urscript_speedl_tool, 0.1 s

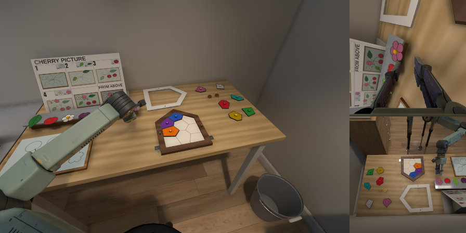R -223 466 539, -21 73 64, 47 65 -59, 32. Base. Camera 531, 0 66 75, 100 0 0

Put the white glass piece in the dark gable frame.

speedl(in_tool([0.000, 0.000, 0.000, 0.00, 0.00, 0.00]), a=5)
rq_move(187)
set_base([0.028, -0.030, -0.08])
